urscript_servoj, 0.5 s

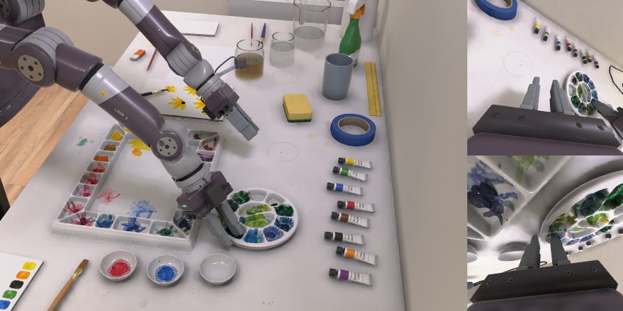R joints 8 56 26 45 -25 19 47, 714 -311 23, 56 -21 -80, 51 85 13, 24. L joints -20 51 22 55 -61 3 -91, 714 -42 87, 73 -23 -64, 1 -94 34, 24. Torso joints 600. Camera 834 -1027 790, -13 78 -62, 99 17 1
servoj([0.1396, 0.9825, 0.4504, 0.7804, -0.4357, 0.3248, 0.8195]) # right
rq_move(190) # right
servoj([-0.3512, 0.8978, 0.3919, 0.9531, -1.0603, 0.0439, -1.5905]) # left
rq_move(190) # left
set_torso([0.600])

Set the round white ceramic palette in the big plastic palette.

servoj([0.1381, 0.9966, 0.4475, 0.7706, -0.4368, 0.3247, 0.8219]) # right
rq_move(255) # right
servoj([-0.3507, 0.9035, 0.3840, 0.9559, -1.0589, 0.0435, -1.5920]) # left
